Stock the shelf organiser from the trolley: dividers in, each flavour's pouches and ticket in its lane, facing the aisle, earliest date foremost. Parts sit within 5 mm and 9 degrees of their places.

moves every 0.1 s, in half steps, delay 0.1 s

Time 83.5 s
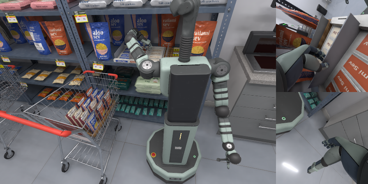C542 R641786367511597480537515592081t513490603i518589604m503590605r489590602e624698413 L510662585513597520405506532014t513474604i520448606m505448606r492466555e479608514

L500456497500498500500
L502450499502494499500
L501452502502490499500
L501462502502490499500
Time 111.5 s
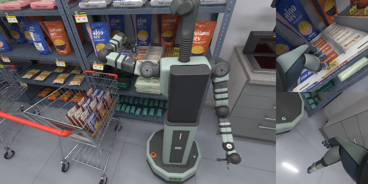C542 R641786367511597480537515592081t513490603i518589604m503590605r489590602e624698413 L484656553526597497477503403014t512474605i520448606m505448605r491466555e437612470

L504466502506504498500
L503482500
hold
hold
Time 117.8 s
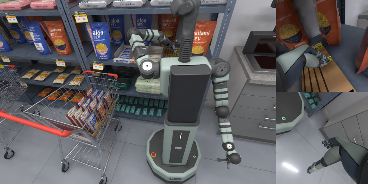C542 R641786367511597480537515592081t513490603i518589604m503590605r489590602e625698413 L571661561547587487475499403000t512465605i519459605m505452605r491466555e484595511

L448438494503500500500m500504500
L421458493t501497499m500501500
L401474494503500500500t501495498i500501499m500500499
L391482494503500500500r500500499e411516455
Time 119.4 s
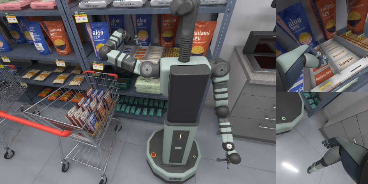C542 R641786367511597480537515592081t513490603i518589604m503590605r489590602e624698413 L488645557549587493475506403000t511464605i520460605m505455605r491465552e438611472

L394510504
L393510506t501495499e500506503
L394508504t501495499
L397510504i501500500
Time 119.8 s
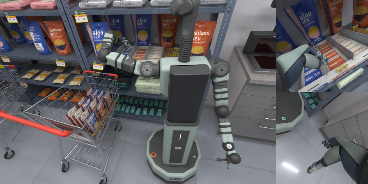C542 R641786367511597480537515592081t513490603i518589604m503590605r489590602e625698413 L465648558550587493475506403000t511464604i519460605m506455605r491465552e437612472

L413518505
L430528503500500500500
L457540502500500497500i500499500
L481548502499500496500t501496499
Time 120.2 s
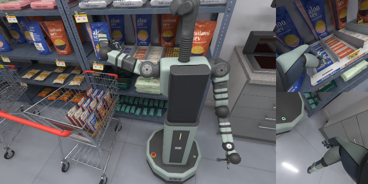C542 R641786367511597480537515592081t513490603i518589604m503590605r489590602e625698413 L447653559550586493475506403000t511464605i520460605m506455605r491465552e439611476

L496542501r500500501
L500528500499500498500
hold
L504502499
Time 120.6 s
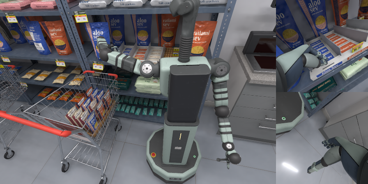C542 R641786367511597480537515592081t513490603i518589604m503590605r489590602e625698413 L445661559552585492475506403000t511464605i520460605m506455605r491465552e439614476

Lt502495499i499500500
L502498499
hold
Lt502496499i501500500
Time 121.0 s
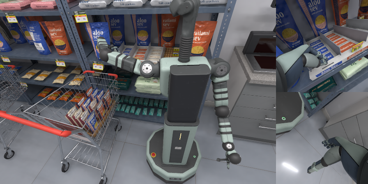C542 R641786367511597480537515592081t513490603i518589604m503590605r489590602e625698413 L445661559552585492475506403000t511464605i520459605m506455605r491465552e439614476

hold
hold
hold
hold
Li499501500m500501500
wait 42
L504500502
L507504505497498500500
L509508508493496501500
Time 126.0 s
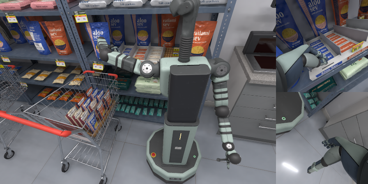C542 R641786367511597480537515592081t513490603i518589604m503590605r489590602e625698413 L446661559552585491476505403000t512463605i520458605m506454605r491465552e439614477

L509508511493496501500
L508508509493496501500
L505504506494498499500
L504502502
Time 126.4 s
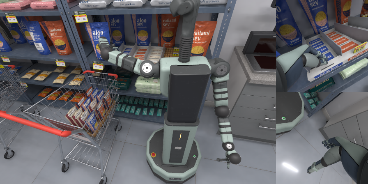C542 R641786367511597480537515592081t513490603i518589604m503590605r489590602e625698413 L447663561552585488478500402000t512463605i520458605m506454605r491465552e440613480

hold
hold
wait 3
L504498499
hold
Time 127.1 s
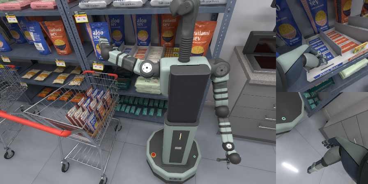C542 R641786367511597480537515592081t513490603i518589604m503590605r489590602e625698413 L447663561552584488478500402000t512463605i520458605m506454605r491465552e440613480

hold
L503498500
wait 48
L502496499502500499500
L500496497503500497500
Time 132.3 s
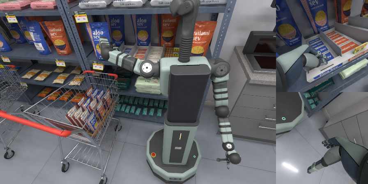C542 R641786367511597480537515592081t513490603i518589604m503590605r489590602e625698413 L447663561553584488478500402000t512463605i520458605m506454605r491465552e440613480

L500496497505500496500
L500496497508498494500
L502494496506498492500
L499494496506498492500
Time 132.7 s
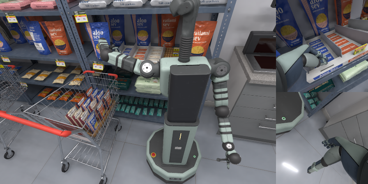C542 R641786367511597480537515592081t513490603i518589604m503590605r489590602e625698413 L447663561556582492479505402000t512463605i520458605m506454605r491465552e439616477

L500496497506500495500
L500498497505500496500
hold
hold
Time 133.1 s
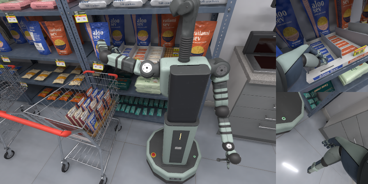C542 R641786367511597480537515592081t513490603i518589604m503590605r489590602e625698413 L447662561559581495480509403000t512463605i520458605m506454605r491465552e438617476

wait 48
L504496499500498500500
L504492499500496500500
L503492500500496500500
L503494500499496498500
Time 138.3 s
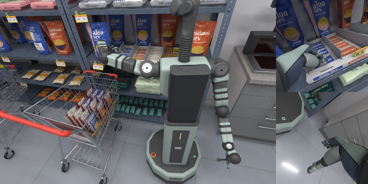C542 R641786367511597480537515592081t513490603i518589604m503590605r489590602e625698413 L447661561559581496482509402000t512463605i520458605m506454605r491465552e437617475

L502496499
hold
L502498499
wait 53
L503496497504496499500
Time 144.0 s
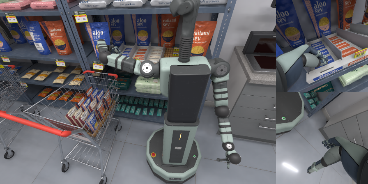C542 R641786367511597480537515592081t513490603i518589604m503590605r489590602e625698413 L447661561560580497483509402000t512463605i520458605m506454605r491465552e437617475

L505496496509494498500
L503498497
L502504499502500499500
L500506500
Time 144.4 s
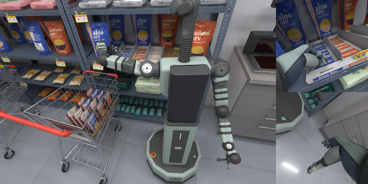C542 R641786367511597480537515592081t513490603i518589604m503590605r489590602e625698413 L448661561560580501486513402000t512463605i520458605m506454605r491465552e436620471

L500506500501500502500
L504506499504500507500
L506508498505500512500
L507512496503500510500
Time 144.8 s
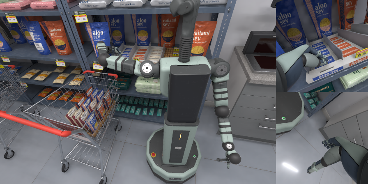C542 R641786367511597480537515592081t513490603i518589604m503590605r489590602e625698413 L448663561558581502485513402000t512463605i520458605m506454605r491465552e435621470

L506514498501500507500
L504508499
hold
hold
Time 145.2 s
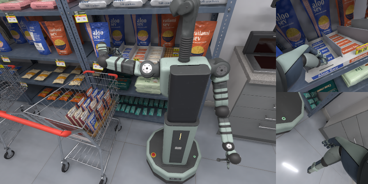C542 R641786367511597480537515592081t513490603i518589604m503590605r489590602e625698413 L448665561554584503484513402000t512463605i520458605m506454605r491465552e435621470

hold
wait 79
L502492499
L503484497t501498499i500500499m500500499
L513472500t501504500i501492502m500497500r500501502
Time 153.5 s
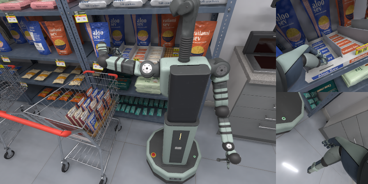C542 R641786367511597480537515592081t513490603i518589604m503590605r489590602e625698413 L448664561555584503484513402000t512463605i520458605m506454605r491465552e435621470

L526464500t501509500i500493500m500494500r500501503
L545458501498502501500t501510500i500489501m500494501
L565456503497502500500i500493499m500496500
L585458505497502500500i500496499
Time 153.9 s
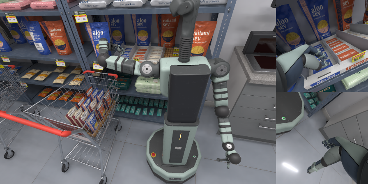C542 R641786367511597480537515592081t513490603i518589604m503590605r489590602e625698413 L457655561555584501483512402011t513472605i520448606m506448605r491466555e435619470

L599460506497502500500
L607462507497502500500
L610464508496502498500
L609466506496504498500
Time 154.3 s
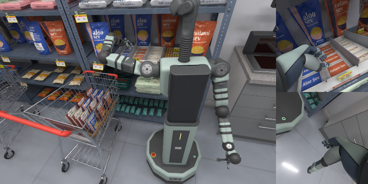C542 R641786367511597480537515592081t513490603i518589604m503590605r489590602e625698413 L479647563555584499482510402013t513473605i520448605m506448605r491466555e437614473

L609464506497504500500e521472535
L609464506497502500500e525468536
L609466506497502500500e532462539
L608470504497504500500
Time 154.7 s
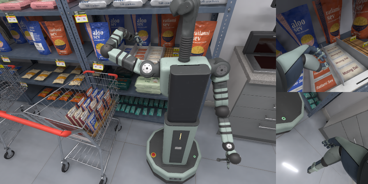C542 R641786367511597480537515592081t513490603i518589604m503590605r489590602e624698413 L502640565555584495480508402013t513473605i520447605m506448605r491466555e443606480

L606480503
L609492500497502500500
L607506497497502503500
L606520493498502504500
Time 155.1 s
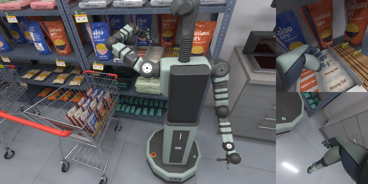C542 R641786367511597480537515592081t513490603i518589604m503590605r489590602e625698413 L525638566554584492478505403013t513473605i520447605m506448605r491466555e452599490

L605532491498502504500
L605538489498502504500
L606540487498502504500e565492553
L606540487499502506500e572496552
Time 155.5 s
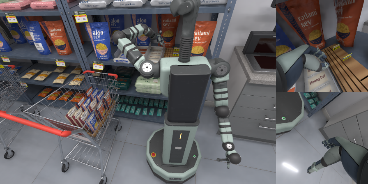C542 R641786367511597480537515592081t513490603i518589604m503590605r489590602e625698413 L547645564551586490476503403013t513473605i520447605m506448605r491466555e465595500

L603540490499502506500
L595540492498502504500
L585540492498502504500
L565538493
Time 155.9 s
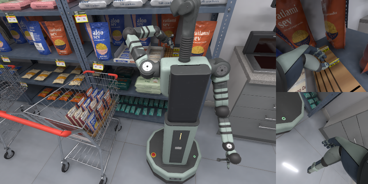C542 R641786367511597480537515592081t513490603i518589604m503590605r489590602e625698413 L568654563547588488475500403013t513473605i520447605m506448605r491466555e482595509

L544534497
L521526501500500500500
L507516502
L500506500
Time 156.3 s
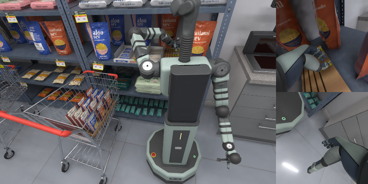C542 R641786367511597480537515592081t513490603i518589604m503590605r489590602e625698413 L575660563546588488475500403013t513473605i520447605m506448605r491466555e488597513

L499502498
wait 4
L497498497
L496498498
L496498498
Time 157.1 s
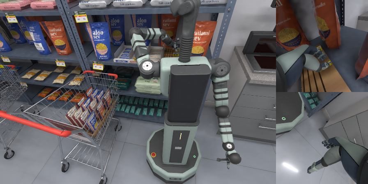C542 R641786367511597480537515592081t513490603i518589604m503590605r489590602e625698413 L574661563546588488475500403013t513473605i520447605m506448605r491466555e488597513

hold
hold
L497502500
L496506501
L493512504
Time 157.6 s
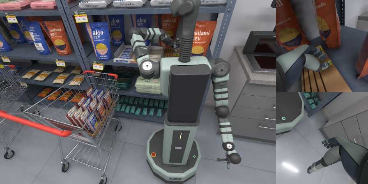C542 R641786367511597480537515592081t513490603i518589604m503590605r489590602e625698413 L574661563546588488475500403013t513473605i520447605m506448605r491466555e487598513

L491516505498500501500
L493518504
L497520503
L498520501
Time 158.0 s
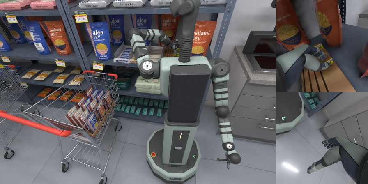C542 R641786367511597480537515592081t513490603i518589604m503590605r489590602e625698413 L572665564546588487475499403013t513473605i520447605m506448605r491466555e487600514

L500516500
L500510500
L499508498
hold
